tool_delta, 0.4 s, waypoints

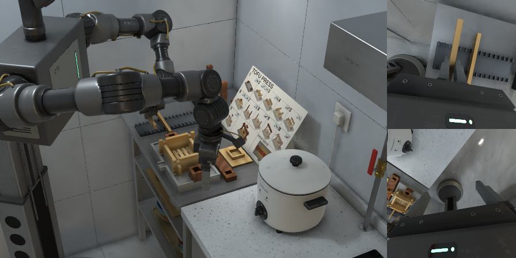R 48 942 1154, 0 100 0, -19 0 -98, 110. L -196 1233 1906, -19 87 45, 92 0 39, 11. Base. Camera 1316, 0 56 83, 100 0 0

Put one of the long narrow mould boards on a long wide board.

R501501500 L411498387501501499489 B500500500
